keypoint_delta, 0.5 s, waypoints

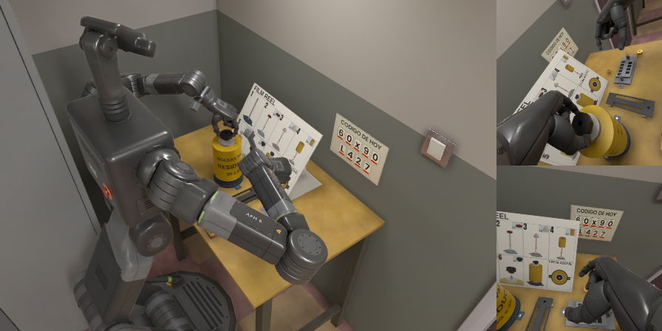R 77 885 931, -17 87 46, 94 1 33, 44, tips 15 6 125, 15 87 126, 7 43 74, -10 40 66, -21 39 59. L -81 874 1129, 0 100 0, -100 0 8, 24, tips 15 -20 124, 14 -74 125, 6 -45 63, -10 -43 56, -22 -41 51. Base. Camera 1097, 0 67 74, 100 0 0

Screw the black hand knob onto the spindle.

R500500500495500499504500502t500500500i500500500m500500500r500500499l500500500 L499501500521500512481500488t501483497i503518496m500500500r500501500l501501501 B500500500
